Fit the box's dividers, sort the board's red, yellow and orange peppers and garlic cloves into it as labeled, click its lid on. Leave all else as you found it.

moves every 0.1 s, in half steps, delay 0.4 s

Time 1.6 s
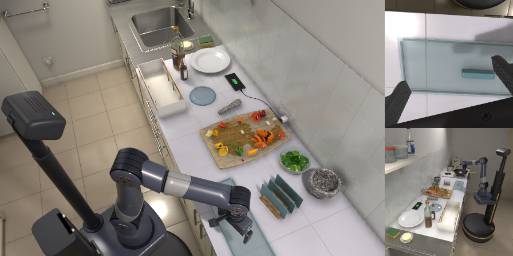C550 R522766357499600500434499575110e442682373

hold
R500494500
R500484500e500484500
R500468500e500466500
R499456501e500456500
R499448501e497456500
R499448499e497456500
R499456499e500458500
R500458500e500458500
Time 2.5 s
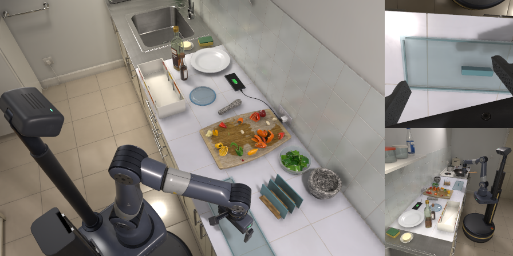C550 R522760357499600500434499575110e442677373

R500458500e500460500
R500460500e500460500
R500460500e500458500
R500464500e503458500
R500472500e503460500
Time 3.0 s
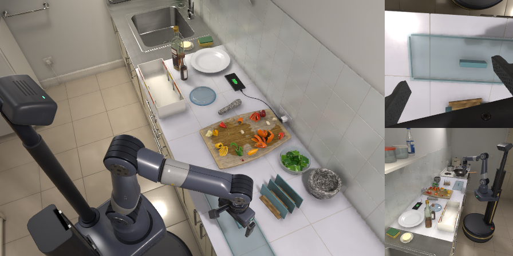C550 R522748357499600500434499575110e441667373

hold
hold
hold
hold
hold
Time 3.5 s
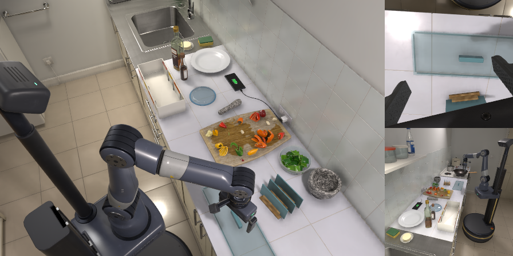C550 R522740357499600500434499575110e442656373

R509502517500508500460
R522506535500518500460
R537510559500528500460
R549514579500538500460
R559516594500544500460
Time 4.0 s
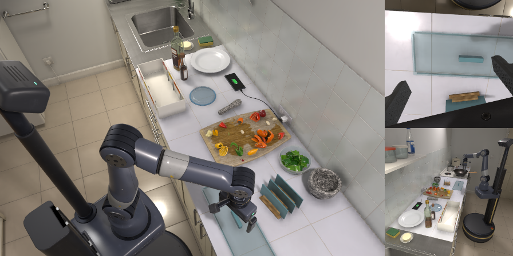C550 R522740358499600500434499575109e442656373

R562518600501546499460
R565518605501548499460
R566518607501548499466
R568520608501548499500
R566520607501550499500
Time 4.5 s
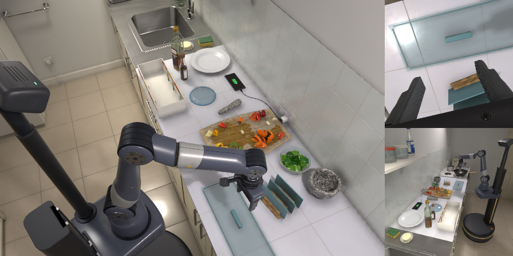C550 R534743377499600500462500592064e452658377

R565518605501552499500
R565518605501552499500
R568518605501548499500
R565518603501544499500
R560518596501544499500
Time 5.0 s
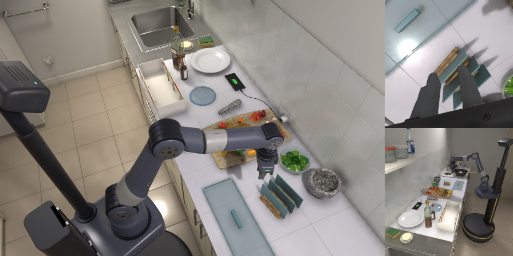C550 R552749406499600500507500600026e470668387

R553514583501542499500
R539510563501532499500
R523506539501520499500
R511500517501510499500
R504500504
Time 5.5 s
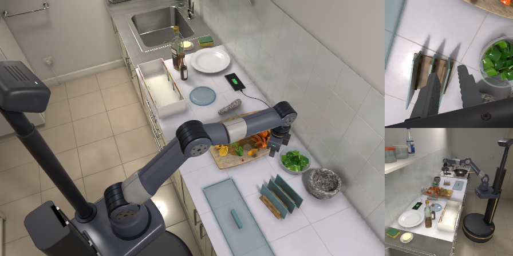C550 R571755435499600499552501586026e491693405

hold
hold
hold
hold
R497496497
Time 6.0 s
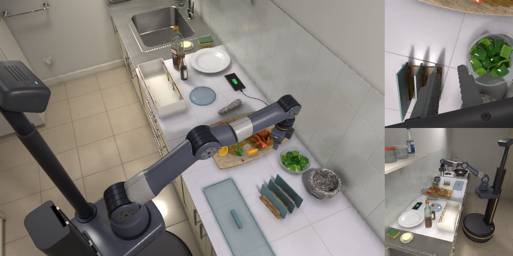C550 R574756441500600500559500580026e496702408

hold
R497496497
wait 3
B501503496
B505513484
B511527467
B517539452
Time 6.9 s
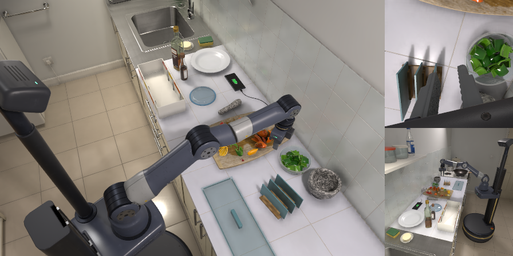C550 R574755441500600500559500580026e495701408

B521548441
B523552436
B523552434
B521548439
B518540449
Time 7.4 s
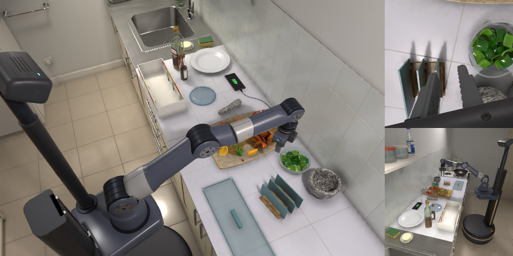C550 R576755436500600500566500575026e495701411

B513530462
B507517479
hold
hold
hold
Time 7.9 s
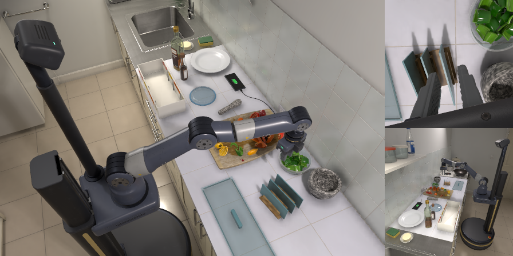C550 R580755425500600500582500558026e496701418

hold
R497500501
hold
hold
R502512490500500500497
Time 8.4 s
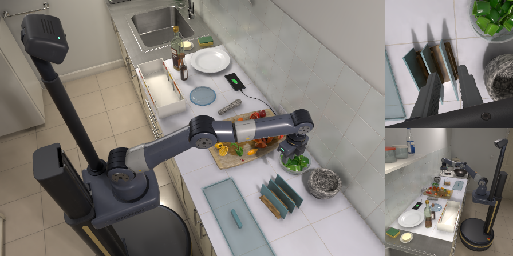C550 R581755422500600500584500555026e496701419

R504528480500500500497
R510546467
R512556457
R515568452
R516572455
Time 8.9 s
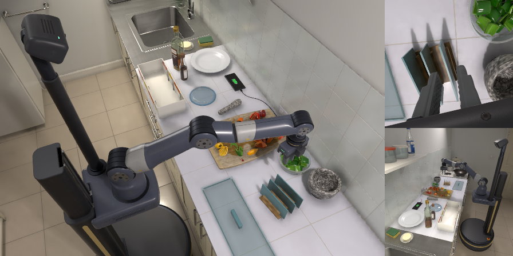C550 R582759421500600500584500555023e497702419

R514570464
R506560476
R501556487
R501552494
R501546498
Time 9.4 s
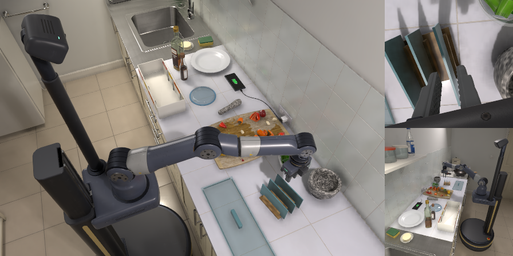C550 R585775410499600500584500555023e500710414

R498536499
R497518501
R498504499
hold
R498498499501500498477
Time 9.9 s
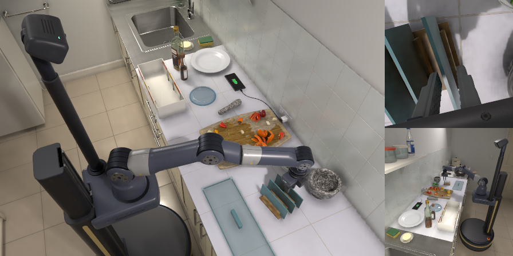C550 R586789408500600500584500555023e503716412

hold
R497498501500500500500
hold
hold
hold
hold
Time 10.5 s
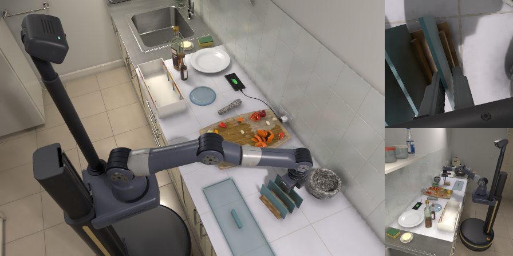C550 R586791408501600500584499555009e503716412

hold
hold
hold
hold
R497500501
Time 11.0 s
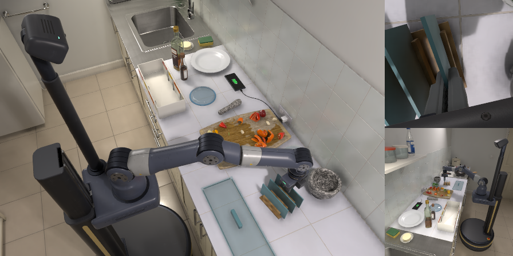C550 R586791408500600500584500555003e503716412

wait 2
R497480501
R497460501
R496438505
R492424508
R487410514
R479406522500498500500
R461426539500490500500
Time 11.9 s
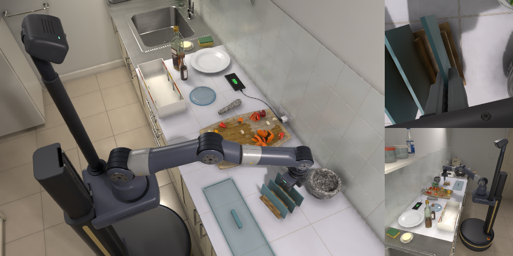C550 R586786408500600500584500555003e502713412

R442450557500480500500
R425470574500474500500
R413482586500472500500
R410492589499474502500
R410498589499474502500
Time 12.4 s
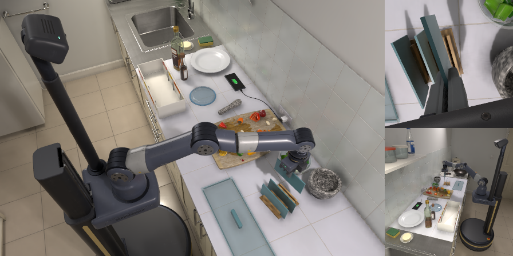C550 R580765415500600500581500559003e493696417

R411500587500472500500
R408502588502472501500
R407504590502474501500
R410504589500476500500
R411504587499476502500
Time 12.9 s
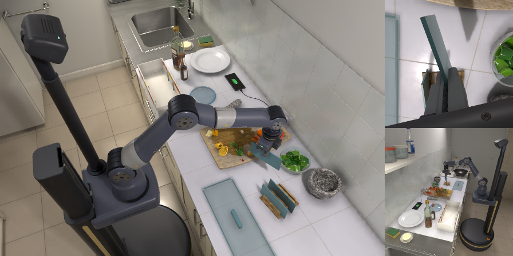C550 R560762436500600499565500576003e478679425

R411504587501476503500
R411504587502476501500
R413502588500476500500
R411502587500476500500
R409502591502474501500
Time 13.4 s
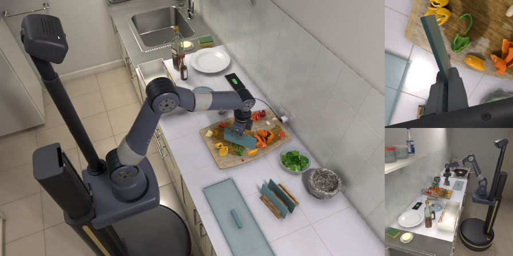C550 R536763461501600499545500589003e463668434

R411498587502474501500
R410496589501474503500
R413496588501476503500
R413498588502476501500
R410496589500476500500
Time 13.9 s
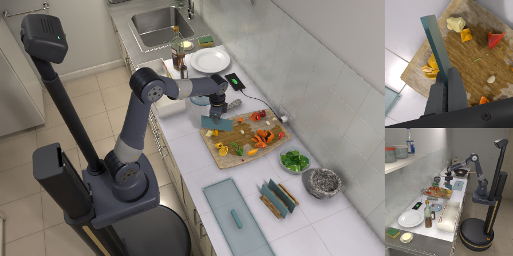C550 R512764485501600499523500597003e450664442

R410496589500474500500
R413496588502474501500
R410498589502474501500
R412500585502476501500
R414502584501476503500
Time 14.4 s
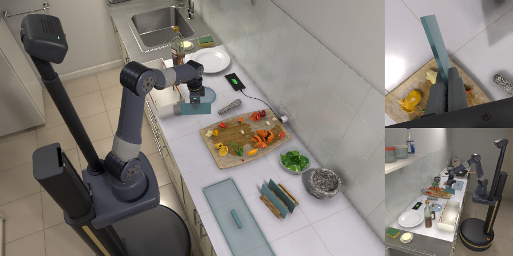C550 R487764510501600499499501600003e442664450

R420504581501478503500
R430506569502478501500
R447506551502482501500
R466504531502490501500
R485500515500496500500
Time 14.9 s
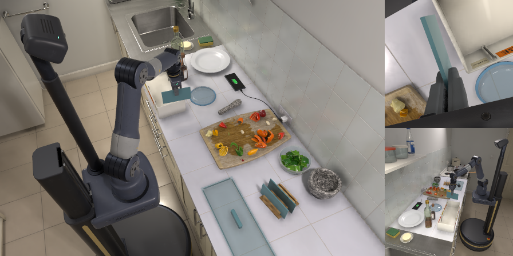C550 R463764535500600500476501597003e434668463

R494498504500498500500
hold
R502498496
hold
hold
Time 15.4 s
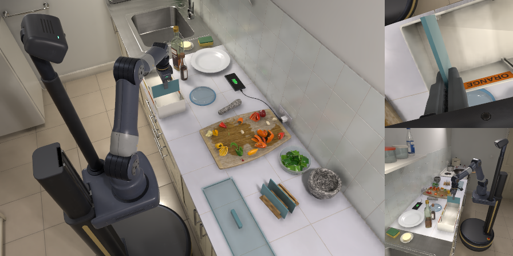C550 R451766547500600500463500593003e430673471

R502498496
hold
R502498496
hold
hold
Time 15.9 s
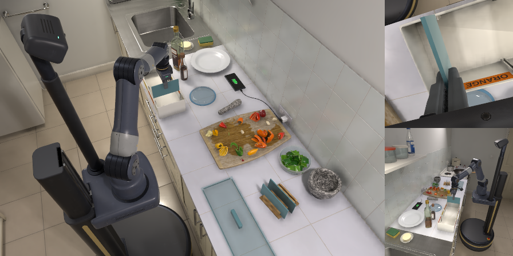C550 R451766547500600500463500593003e430673471

R502506495
R505514494
R505518494
R502520495
R502522496
R501524498
R499526497
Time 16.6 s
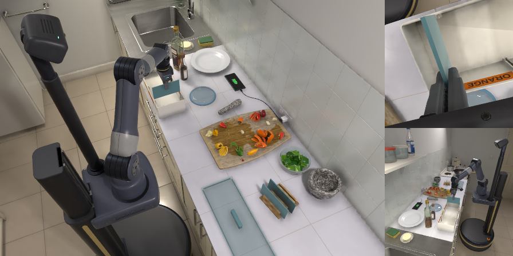C550 R452767547500600500463500593003e431673471

R499528497
R500538496
R502548496
R502554496
R502552496
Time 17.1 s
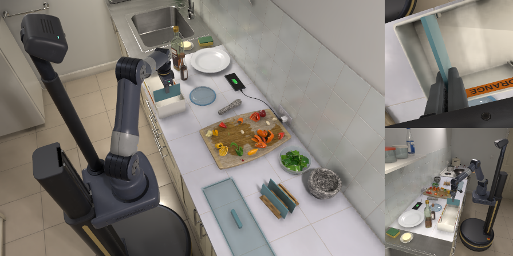C550 R452774547500600500463500593003e432675473

R500542496
R500528496
R500522496
R500518496500498500500
R500510496
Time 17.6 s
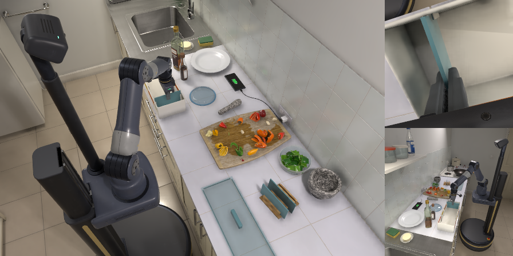C550 R452787547500600500463500593003e433680478

hold
hold
R502504496500498500521
R502498496
R502480496
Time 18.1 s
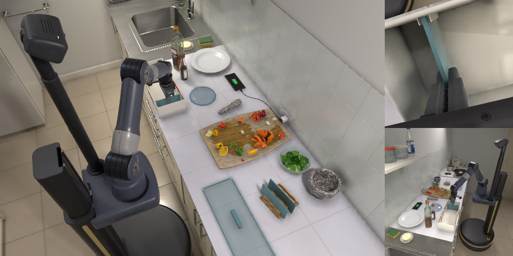C550 R452792547500600500463500593003e433682480

R499456497
R500436496
R503424493500502500500
R520426474500510500500
R541432453500518500500
R565448428500524500503
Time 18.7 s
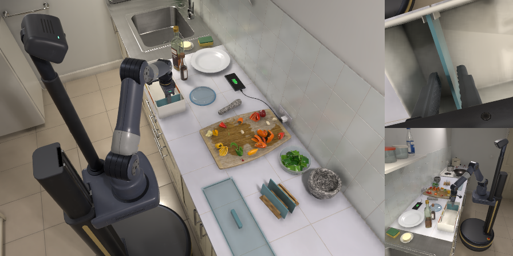C550 R452788546500600500462500592024e433680478

R578466414500528500500
R586476405500530500500
R587482403498530499500
R586486405498530499500
R586488405500530500500
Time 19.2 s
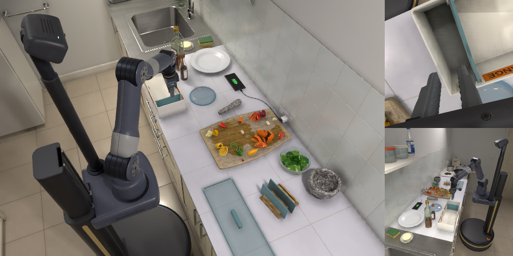C550 R460770537500600501473499596027e434670466

R589490404500528500500
R590492402498528499500
R586492405498526499500
R587492403498526499500
R587492403498528499500
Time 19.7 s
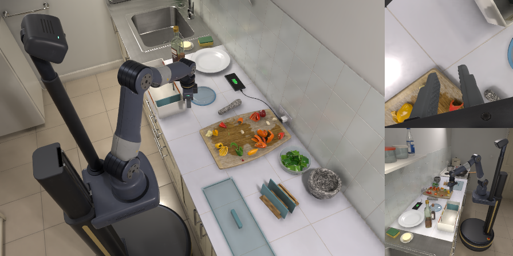C550 R484765512500600501501499600027e441664451

R589492404498528499500
R588492406500528500500
R586492405501528498500
R586490405499526497500
R586490405498526499500
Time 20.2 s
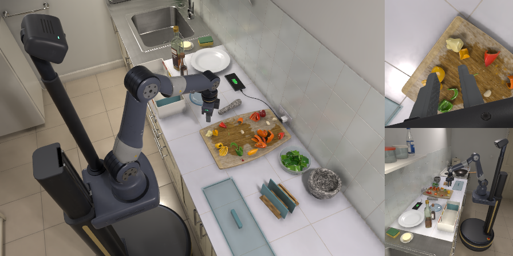C550 R510763484499600500529500596027e450663439

R589492404498528499500
R589494404498528499500
R585494407500528500500
R585494407501528498500
R589494404499528497500
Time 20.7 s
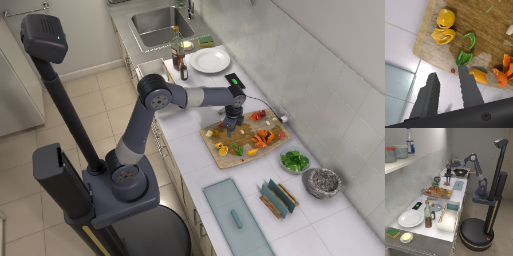C550 R531761461500600501550500587027e459666433

R585496407498526499500
R578498412498524499500
R570500422500524500500
R551500444501520498500
R534500463499512497500
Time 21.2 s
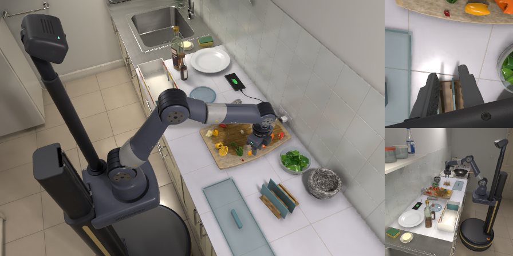C550 R555760435500600501571500570027e474675424

R514498482498506499500
hold
hold
hold
hold
